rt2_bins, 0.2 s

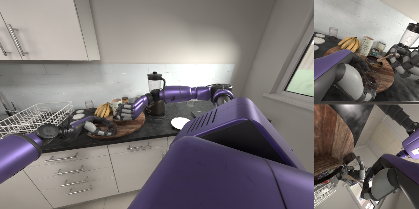R 739 -484 205, 82 58 2, -52 75 -40, 0, tips 30 71 195, 32 93 198, 12 79 110, -17 75 98, -39 74 89. L 761 -418 71, -48 -68 -56, -82 58 0, 74, tips 26 -30 218, 41 -132 220, 11 -129 219, -17 -75 98, -39 -74 89. Camera 110 -78 569, 50 -76 -41, -83 -55 1

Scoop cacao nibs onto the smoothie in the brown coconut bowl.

0 118 145 130 120 137 155 255 128 128 128 128 128 128 128 128 128 128 128 128 128 128 128 128 128 128 128 128 128 165 128 128 128 128 128 128 128 128 128 128 128 128 128 128 128
